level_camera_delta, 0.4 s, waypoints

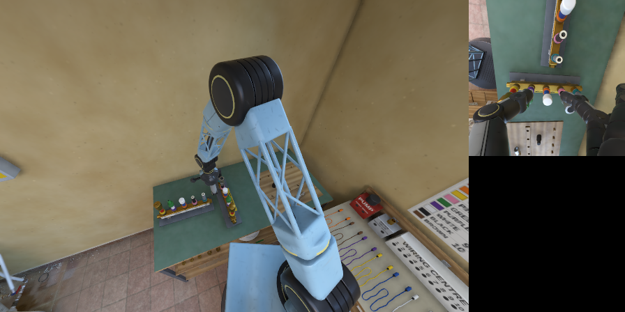R -136 817 508, -2 100 6, -38 -6 92, 52, tips 0 -39 176, 30 124 157, 0 37 178, -30 125 157. Base. Head 3 47. Camera 1104, 0 73 68, 100 0 0

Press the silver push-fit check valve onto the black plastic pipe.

R622511518499496500501t500499500i500501499m500501501r500500500 B500500500
